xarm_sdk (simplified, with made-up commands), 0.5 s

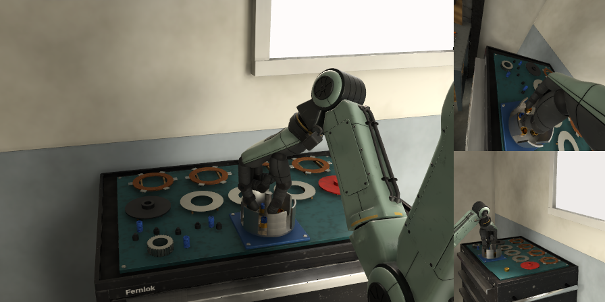R 526 24 67, -2 0 -100, 75 66 -1, 7, tips 20 37 148, 21 75 150, 7 53 92, -13 48 80. Base. Camera -142 362 476, 87 -34 -37, -37 -93 0
arm.set_servo_cartesian([526.5, 24.4, 66.8, -179.3, -0.9, 131.0])
arm.set_gripper_position(54)
arm.move_thumb(19.8, 37.3, 148.5)
arm.move_index(21.0, 74.7, 150.1)
arm.move_middle(7.4, 52.7, 92.0)
arm.move_ring(-13.2, 48.5, 79.6)
base.move(0.0, 0.0, 0.0)

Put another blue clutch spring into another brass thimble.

arm.set_servo_cartesian([556.8, 58.3, 95.4, -179.6, -0.8, 112.1])
arm.set_gripper_position(79)
arm.move_thumb(20.1, 34.4, 148.4)
arm.move_index(20.1, 76.6, 150.0)
arm.move_middle(7.5, 52.4, 90.5)
arm.move_ring(-13.2, 48.5, 79.7)
